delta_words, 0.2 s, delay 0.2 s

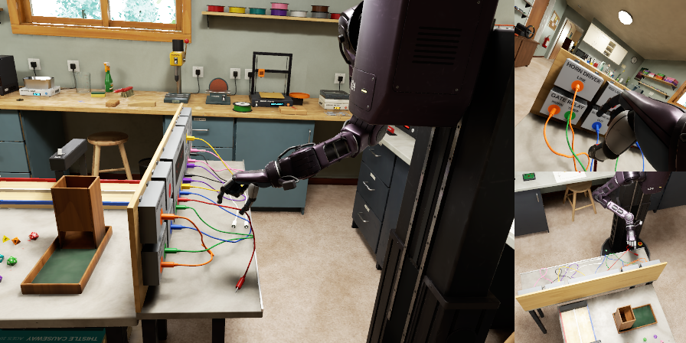R -39 419 809, -45 89 -11, -88 -42 22, 30, tips 4 10 104, 17 68 106, 6 37 58, -8 35 51, -18 34 46. Base. Camera 611, 2 38 93, 100 -6 0

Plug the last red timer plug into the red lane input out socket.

R left 2 down 1 near 6 tipnear 5 ccw 5 tipright 7 open 4t506496500i500500500m500500499r500500500l500500500 B500500500
